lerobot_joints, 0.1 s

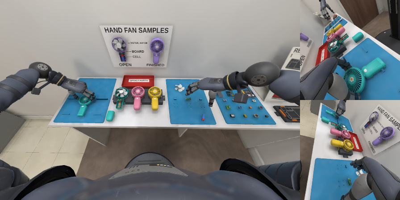R joints 86 85 -87 132 93 -53 -7, 399 -251 125, 0 0 -100, 62 78 0, 96, tips 15 -12 123, 21 106 124, 4 106 125, -13 107 122, -28 104 102. L joints 62 67 -68 80 117 -81 -86, 489 375 32, 0 0 -100, 5 100 0, 70, tips 15 -3 125, 24 -89 126, 6 -88 125, -10 -43 56, -22 -42 51. Torso joints 621. Base. Head -2 55. Camera 122 -3 522, 57 -2 -82, -4 -100 0
{"right_j1.pos": 86.5, "right_j2.pos": 85.3, "right_j3.pos": -86.7, "right_j4.pos": 131.7, "right_j5.pos": 93.3, "right_j6.pos": -53.1, "right_j7.pos": -6.5, "right_grip.pos": 100, "right_thumb_x.pos": 14.9, "right_thumb_y.pos": -12.0, "right_thumb_z.pos": 123.1, "right_index_x.pos": 21.1, "right_index_y.pos": 105.7, "right_index_z.pos": 124.2, "right_middle_x.pos": 4.0, "right_middle_y.pos": 106.3, "right_middle_z.pos": 125.3, "right_ring_x.pos": -12.5, "right_ring_y.pos": 106.7, "right_ring_z.pos": 121.6, "right_little_x.pos": -28.1, "right_little_y.pos": 104.4, "right_little_z.pos": 102.2, "left_j1.pos": 62.0, "left_j2.pos": 66.8, "left_j3.pos": -67.5, "left_j4.pos": 80.1, "left_j5.pos": 116.9, "left_j6.pos": -80.6, "left_j7.pos": -86.2, "left_grip.pos": 73, "left_thumb_x.pos": 15.1, "left_thumb_y.pos": -3.4, "left_thumb_z.pos": 125.1, "left_index_x.pos": 23.8, "left_index_y.pos": -88.7, "left_index_z.pos": 125.6, "left_middle_x.pos": 6.2, "left_middle_y.pos": -88.3, "left_middle_z.pos": 125.4, "left_ring_x.pos": -10.5, "left_ring_y.pos": -43.2, "left_ring_z.pos": 55.6, "left_little_x.pos": -22.1, "left_little_y.pos": -42.2, "left_little_z.pos": 50.6, "t1.pos": 621.4, "forward.pos": 0.0, "left.pos": 0.0, "turn_left.pos": 0.0, "pan.pos": -2.0, "tilt.pos": 55.0}

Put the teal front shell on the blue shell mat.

{"right_j1.pos": 86.5, "right_j2.pos": 85.2, "right_j3.pos": -86.6, "right_j4.pos": 131.7, "right_j5.pos": 93.3, "right_j6.pos": -53.2, "right_j7.pos": -6.5, "right_grip.pos": 100, "right_thumb_x.pos": 14.9, "right_thumb_y.pos": -12.0, "right_thumb_z.pos": 123.1, "right_index_x.pos": 21.1, "right_index_y.pos": 105.6, "right_index_z.pos": 124.3, "right_middle_x.pos": 3.9, "right_middle_y.pos": 106.3, "right_middle_z.pos": 125.3, "right_ring_x.pos": -12.6, "right_ring_y.pos": 106.7, "right_ring_z.pos": 121.6, "right_little_x.pos": -28.2, "right_little_y.pos": 104.3, "right_little_z.pos": 102.2, "left_j1.pos": 61.9, "left_j2.pos": 66.7, "left_j3.pos": -67.6, "left_j4.pos": 79.9, "left_j5.pos": 117.1, "left_j6.pos": -80.6, "left_j7.pos": -86.4, "left_grip.pos": 59, "left_thumb_x.pos": 16.1, "left_thumb_y.pos": -3.4, "left_thumb_z.pos": 125.1, "left_index_x.pos": 23.8, "left_index_y.pos": -88.7, "left_index_z.pos": 126.6, "left_middle_x.pos": 6.2, "left_middle_y.pos": -87.3, "left_middle_z.pos": 125.4, "left_ring_x.pos": -10.2, "left_ring_y.pos": -42.7, "left_ring_z.pos": 55.8, "left_little_x.pos": -21.5, "left_little_y.pos": -41.7, "left_little_z.pos": 50.8, "t1.pos": 621.3, "forward.pos": 0.0, "left.pos": 0.0, "turn_left.pos": 0.0, "pan.pos": -1.9, "tilt.pos": 54.9}
